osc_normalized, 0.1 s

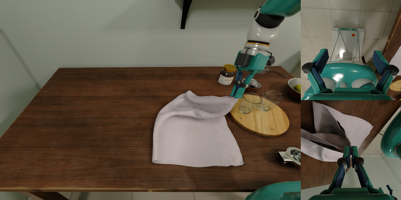R 70 -513 171, 17 36 -92, -43 87 26, 2. L 437 -36 232, 0 0 -100, 0 -100 0, 96. Camera 357 -134 506, 1 -72 -69, -100 0 -1

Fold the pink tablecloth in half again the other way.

[-0.006, 0.096, -0.040, 0.016, -0.066, 0.099, 0.89, 0.000, 0.000, 0.000, 0.000, 0.000, 0.000, -1.00]
